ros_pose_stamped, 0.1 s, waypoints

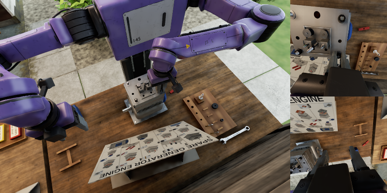R 390 -383 1126, 0 0 -100, -1 -100 0, 60. L 327 -49 1023, 0 0 -100, 11 99 0, 12. Base. Camera 582 -217 1539, -43 16 -89, 42 90 -4
right_pose: {position: {x: 0.3903, y: -0.3829, z: 1.1256}, orientation: {x: 1.000, y: -0.005, z: 0.000, w: 0.001}}
right_gripper: {position: 0.0604}
left_pose: {position: {x: 0.3269, y: -0.0487, z: 1.0227}, orientation: {x: -0.055, y: -0.998, z: -0.001, w: 0.001}}
left_gripper: {position: 0.0121}
base: {forward: 0.0000, left: 0.0000, turn_left: 0.000}

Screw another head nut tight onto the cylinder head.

right_pose: {position: {x: 0.3898, y: -0.3829, z: 1.1255}, orientation: {x: 1.000, y: 0.000, z: 0.001, w: 0.001}}
left_pose: {position: {x: 0.3259, y: -0.0498, z: 1.0216}, orientation: {x: -0.361, y: -0.933, z: -0.001, w: 0.001}}
left_gripper: {position: 0.0082}
base: {forward: -0.0004, left: 0.0000, turn_left: 0.000}
